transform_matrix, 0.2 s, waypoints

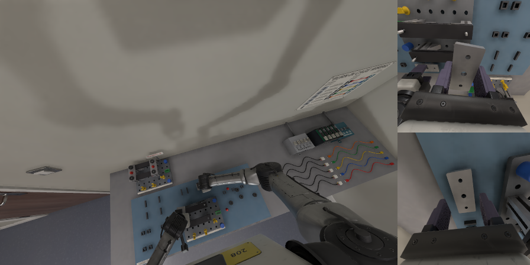R 272 -73 66, 0 0 -100, -100 1 0, 58. L 144 99 203, 0 0 -100, 17 98 0, 43. Base. Camera 218 -19 1011, 41 -13 -90, -30 -95 0
right matrix: -0.011 -1.000 -0.004 0.272 -1.000 0.011 -0.003 -0.073 0.003 0.004 -1.000 0.066; gripper: 0.058
left matrix: -0.985 0.174 0.000 0.144 0.174 0.985 -0.005 0.099 -0.001 -0.005 -1.000 0.203; gripper: 0.043
base: 0.000 0.000 0.000

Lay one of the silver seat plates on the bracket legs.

right matrix: -0.011 -1.000 -0.003 0.272 -1.000 0.011 -0.004 -0.073 0.004 0.003 -1.000 0.066
left matrix: -0.999 0.046 -0.006 0.134 0.046 0.999 -0.004 0.101 0.005 -0.004 -1.000 0.201; gripper: 0.034
